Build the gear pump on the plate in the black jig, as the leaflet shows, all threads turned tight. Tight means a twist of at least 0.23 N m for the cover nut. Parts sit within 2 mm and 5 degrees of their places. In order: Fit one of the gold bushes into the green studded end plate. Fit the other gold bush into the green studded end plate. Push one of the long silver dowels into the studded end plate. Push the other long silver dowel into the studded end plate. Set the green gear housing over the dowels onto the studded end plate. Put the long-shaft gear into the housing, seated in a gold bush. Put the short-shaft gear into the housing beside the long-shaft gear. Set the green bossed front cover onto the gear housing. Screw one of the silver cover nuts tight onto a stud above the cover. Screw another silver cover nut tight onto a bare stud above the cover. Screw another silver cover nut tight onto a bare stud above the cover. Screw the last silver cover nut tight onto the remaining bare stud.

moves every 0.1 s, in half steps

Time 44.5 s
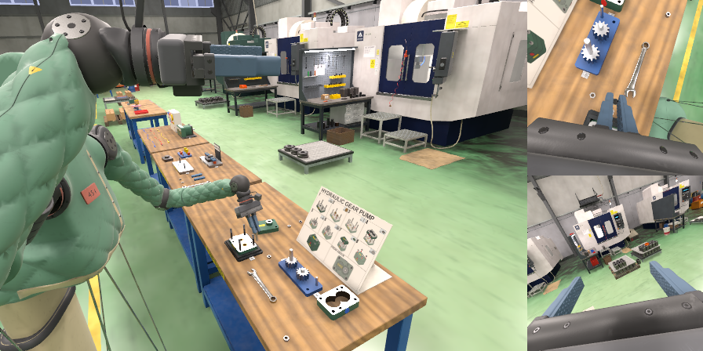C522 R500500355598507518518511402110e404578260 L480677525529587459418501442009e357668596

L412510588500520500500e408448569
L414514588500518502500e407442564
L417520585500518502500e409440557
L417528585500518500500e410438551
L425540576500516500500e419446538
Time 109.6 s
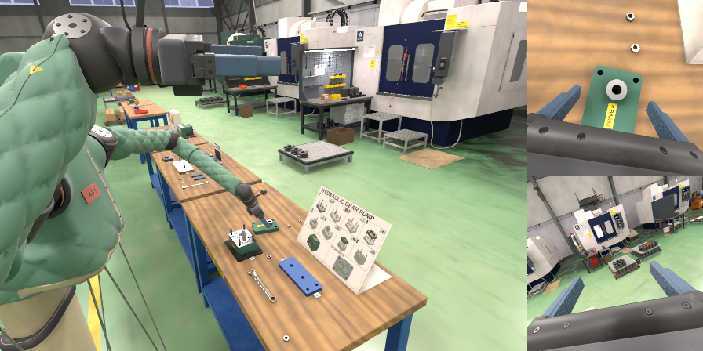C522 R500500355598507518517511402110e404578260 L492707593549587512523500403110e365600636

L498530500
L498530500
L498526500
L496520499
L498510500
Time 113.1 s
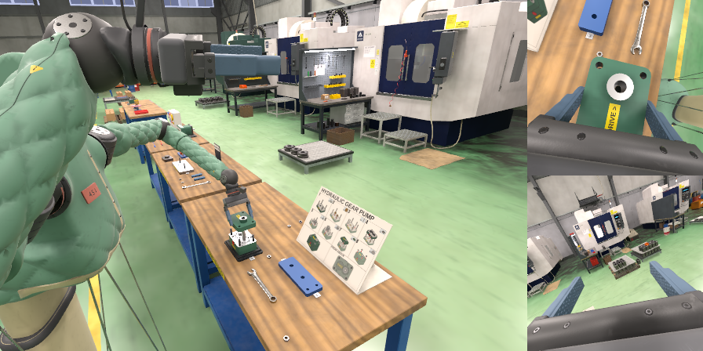C522 R500500355598507518517511402110e404578260 L464682552524587456412500452096e353585641

L490508490498510500500
L495504497
L496498501
hold
hold
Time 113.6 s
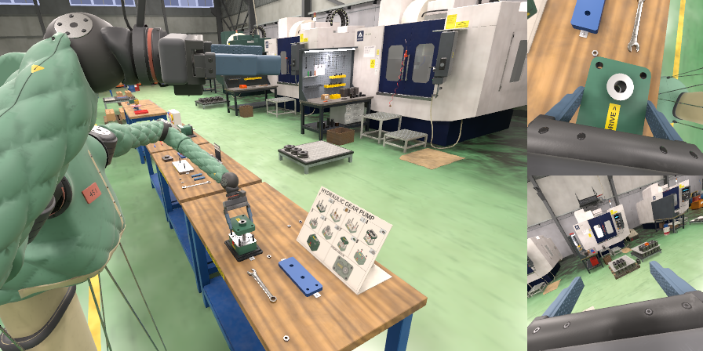C522 R500500356598507518517511402110e404578260 L463685551523587455411500454096e355587640

hold
hold
hold
L498486500
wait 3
L496488499
L498492500
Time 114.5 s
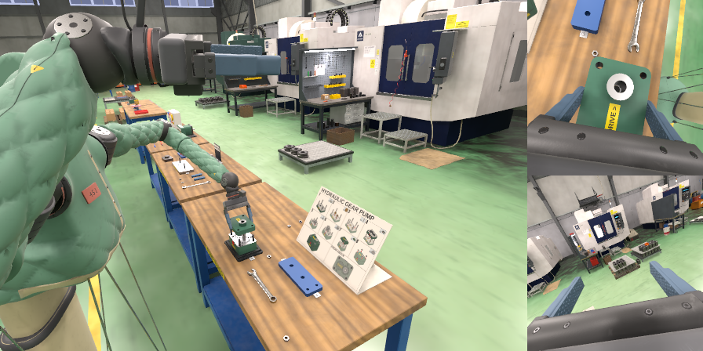C522 R500500356598507518517511402110e404578260 L463685550523587455411500454096e355587640

L498496500
L498498500
L496498499
L496496499
L496496499
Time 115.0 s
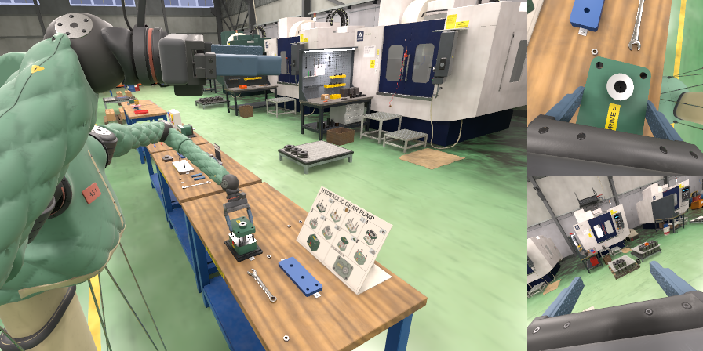C522 R500500356598507518517511402110e404578260 L463688550523587455411500454096e355588640

L498498500
L496500499
L496498501
L496498501
L498498502
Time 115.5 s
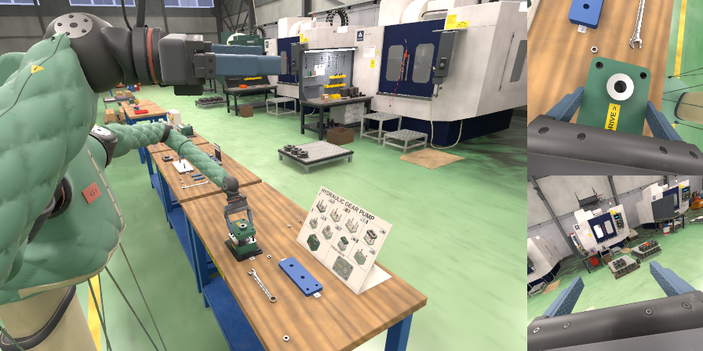C522 R500500356598507518517511402110e404578260 L463691550523587455411500454096e356589640

L496498499
L496498499e513498499
L498498502
L498498502
L498498502
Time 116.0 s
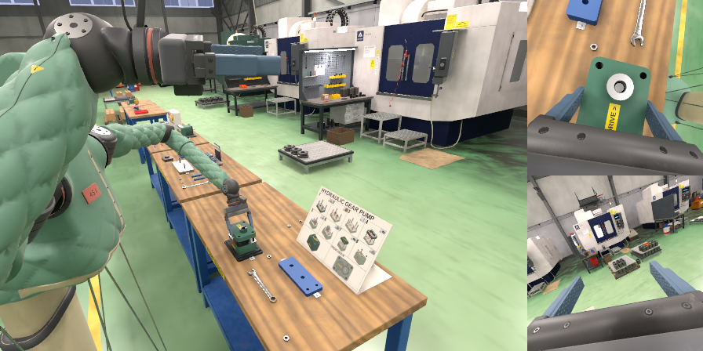C522 R500500356598507518517511402110e404578260 L463695550523587455411500454096e358589639

L496498499
L496498499
L496498499
L498498502
L498498502
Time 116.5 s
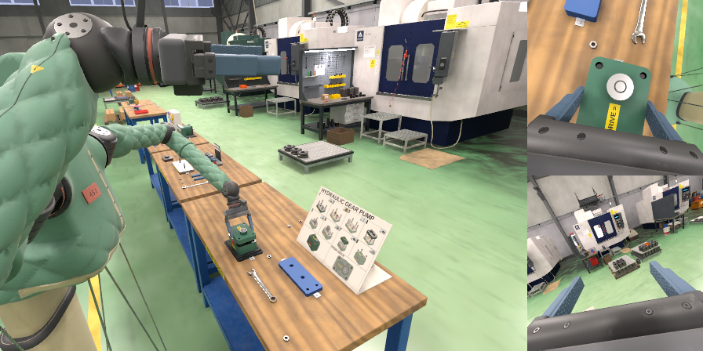C522 R500500356598507518517511402110e404578260 L463698551523587455411500454096e359590639

L496498501
L496498499
L498500500
L498498500
L498496502
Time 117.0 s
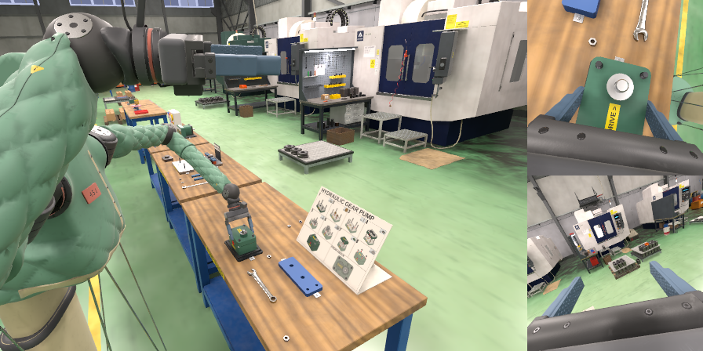C522 R500500356598507518517511402110e404578260 L463701550523587455411500454096e360592639

hold
hold
hold
L498498498500500500512
hold
hold
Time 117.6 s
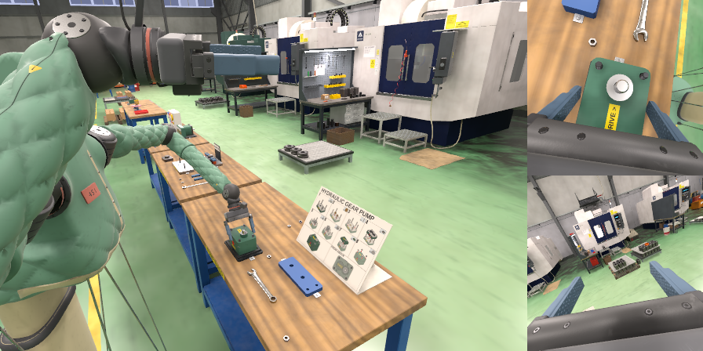C522 R500500355598507518517511402110e404578260 L463700550523587455411500454108e360592639

hold
L496494501
L496484501
L496466501
L498450500
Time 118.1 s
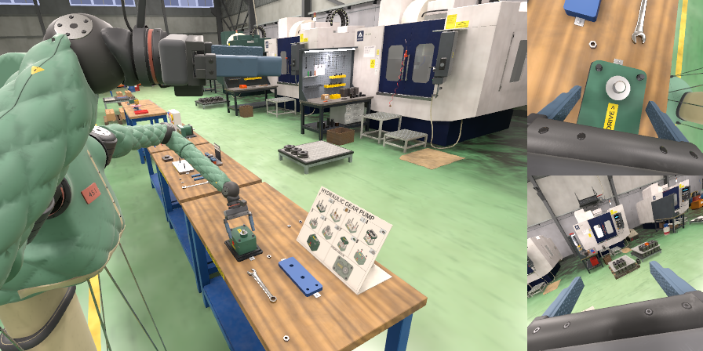C522 R500500355598507518517511402110e404578260 L463696550523587455411500454108e359591639

L498450500
L496460499
L498476500
hold
hold
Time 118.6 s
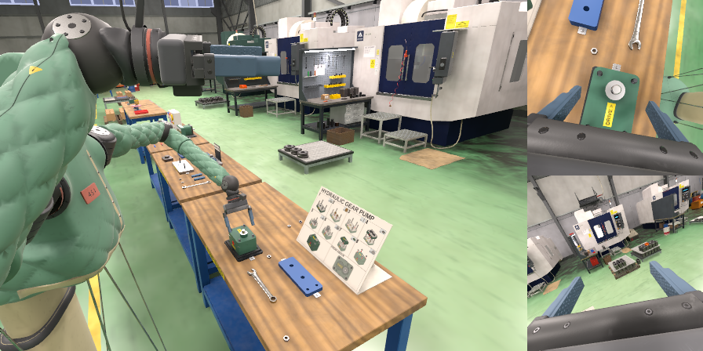C522 R500500355598507518517511402110e404578260 L463689550523587455411500454108e356588640

hold
hold
hold
L496496501
hold
hold
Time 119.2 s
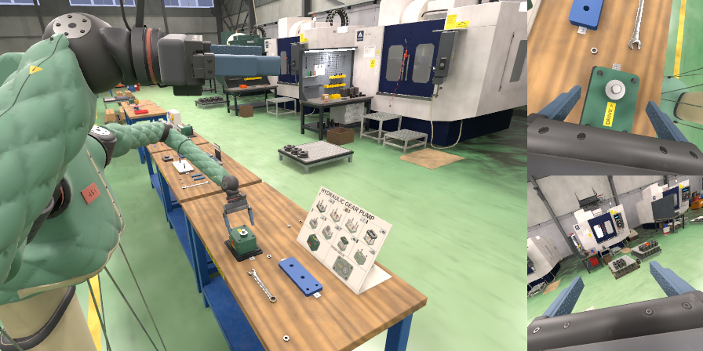C522 R500500355598507518517511402110e404578260 L463689550523587455411500454108e356588640

hold
L499486496500498500460
L503476484502496500460
L510468459504492501460
L520466433507486504460e562512486
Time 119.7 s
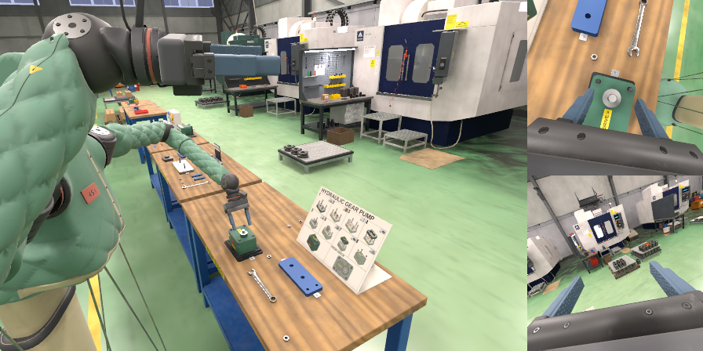C522 R500500355598507518517511402110e404578260 L465685545524588458413500450068e358588640

L529470408509480506462e588520479
L536474393511478506500
L536482385511476506500
L536484383511474508500
L534490385511474508500e634546434
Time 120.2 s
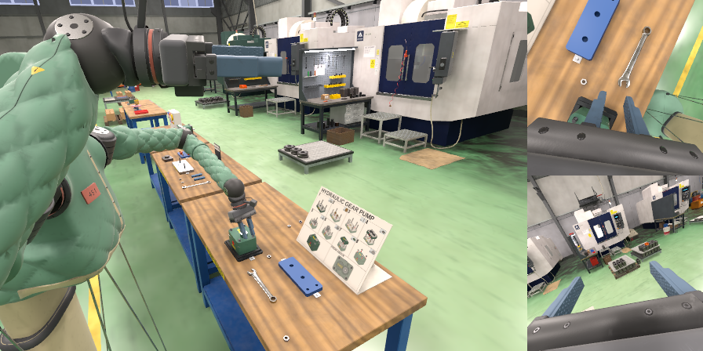C522 R500500355598507518517511402110e404578260 L475680517525593472426499433030e384597632

L536492383511474508500e641540423
L534496385510476510500
L534498385510476510500
L534502385508474510500
L534504385508474510500e619536388
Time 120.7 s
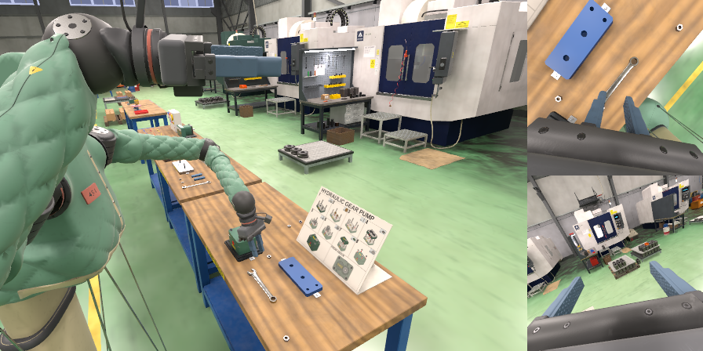C522 R500500355598507518517511402110e404577260 L486680487521597485443500418030e417607610

L534508385508474512500e613534380
L535508383508476512500e606532375
L532512386506476511500e591532374
L532514384506476511500
L531518388506476511500
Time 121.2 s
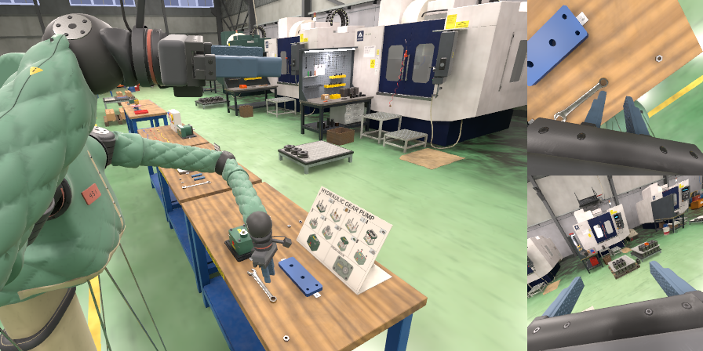C522 R500500355598507518517511402110e404578260 L495684459513599494460500408030e443615580

L531524388504476511500
L531532390504476511500
L531542390504476511500
L528556404502480509500
L520568422500484508500
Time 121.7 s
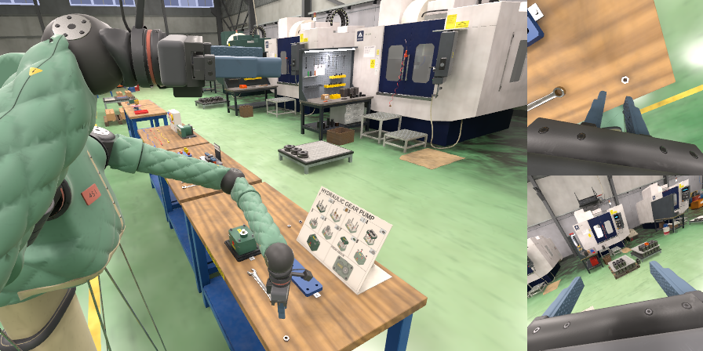C522 R500500354598507518517511402110e405578260 L505696428502600500482500402030e455625548

L511574455501490504500
L504570482500494500500
L498554500
L499532504
L499512504
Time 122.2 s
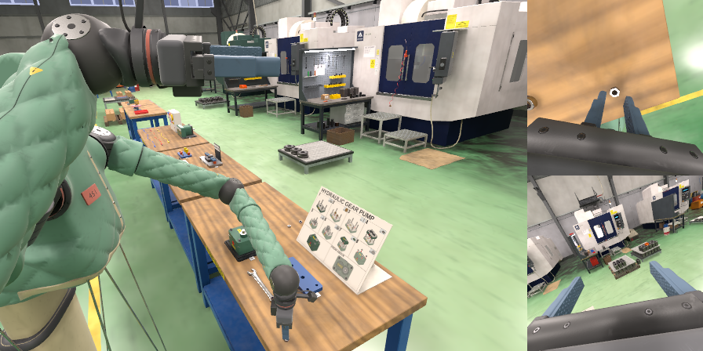C522 R500500355598507518517511402110e405578260 L506710424500600500486500401030e454632538

L498504502
hold
hold
hold
hold
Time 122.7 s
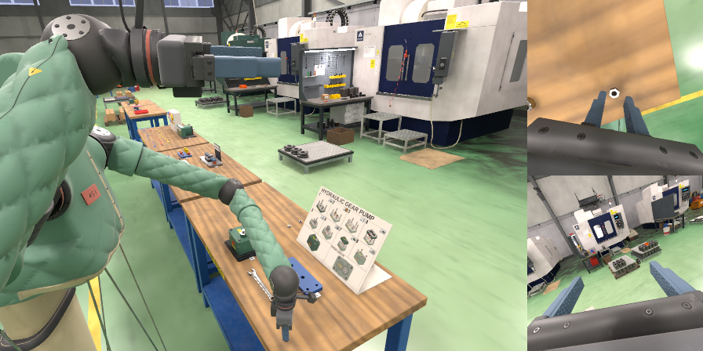C522 R500500354598507518517511402110e405578260 L506711424501600500486500401030e454633538

L499496504
hold
L497496504
hold
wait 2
L498504502
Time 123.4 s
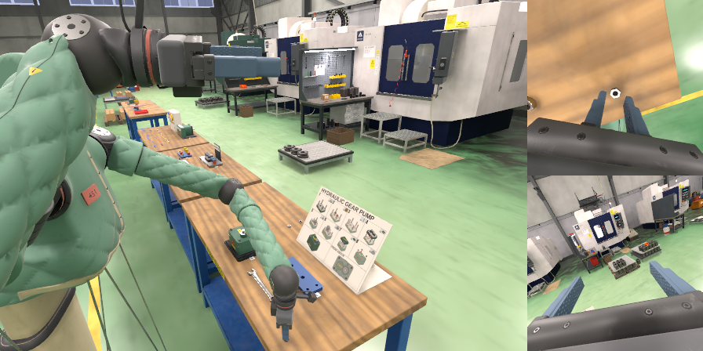C522 R500500355598507518517511402110e405578260 L506711424501600500486500401030e454633538

L498512502
L496520501
L496522501
L498520502
L498516502
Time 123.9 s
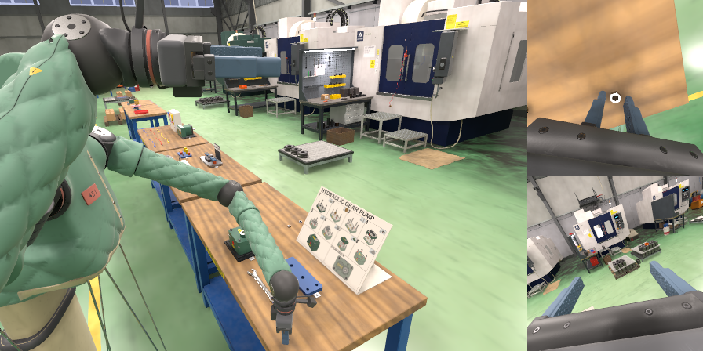C522 R500500355598507518517511402110e405578260 L506716424500600500486500401030e453635537

L498508502500500500500
hold
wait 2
L498496502500500500470
hold
hold
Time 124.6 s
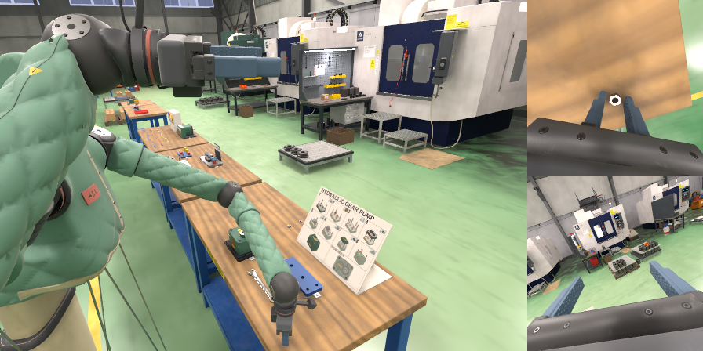C522 R500500355598507518517511402110e405578260 L506717424500600500486500401027e453636537

hold
hold
hold
L498492502
L498482502
L499464506
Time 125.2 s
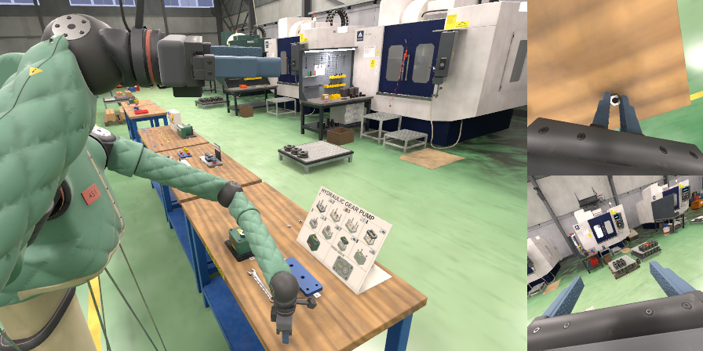C522 R500500355598507518517511402110e405578260 L506716424500600500486500401016e453635537

L496444511500496500500
L492434531500486500500
L484432560500472500500
L478440585500460500500
L475448601500452500500e474488587
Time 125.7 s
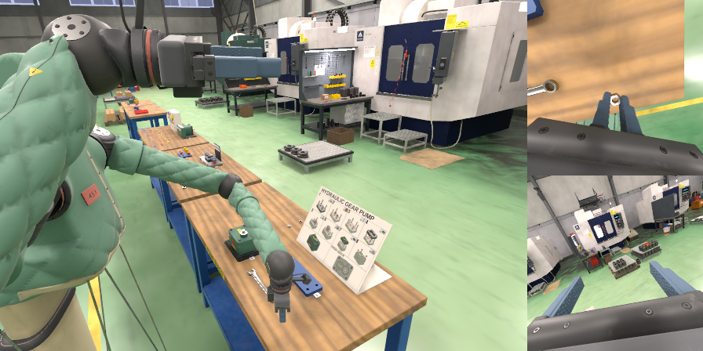C522 R500500355598507518518511402110e405578260 L503701435501600500503500400016e451630550

L474460607500450502500
L474468607500450502500
L474474607500450502500
L473476609500448500500
L474478607500448500500
